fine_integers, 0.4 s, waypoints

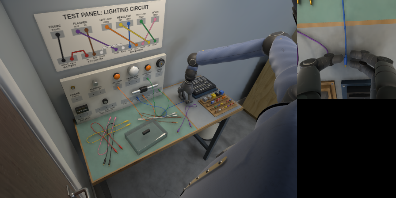R 684 -594 11, 0 0 -100, 97 -26 0, 15, tips 0 -19 158, 15 18 160, -15 18 160. Base. Camera 110 247 912, 57 -47 -68, -62 -79 3
68359,-59384,1115,24909,19134,84,1496,0,-1948,15841,1517,1786,16010,-1517,1810,16009,0,0,0

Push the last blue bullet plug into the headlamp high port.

68347,-59398,-164,24901,19141,84,1542,0,-1941,15842,1517,1766,16002,-1517,1814,15985,3,3,-2
